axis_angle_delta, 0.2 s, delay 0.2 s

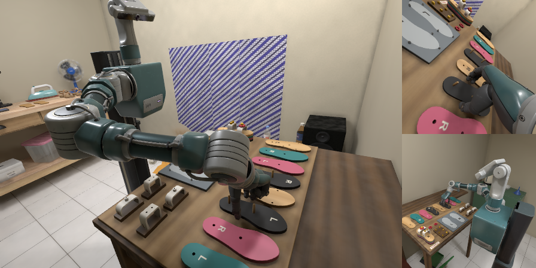R 599 -275 33, 1 1 -100, 13 99 1, 59, tips 15 10 124, 24 84 126, 6 84 125, -10 41 66, -21 39 60. Base. Camera 698 -644 390, -44 81 -39, 89 45 -9

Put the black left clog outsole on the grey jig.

position: 0.0 0.1 -1.5; rotation: 0.37 -0.58 0.73 0.2; gripper: 6.0; thumb: 0.1 -0.1 0.0; index: 0.0 0.0 0.0; middle: 0.0 0.0 0.0; ring: 0.0 0.0 0.0; little: 0.1 0.0 0.0
base: 0.0 0.0 0.0
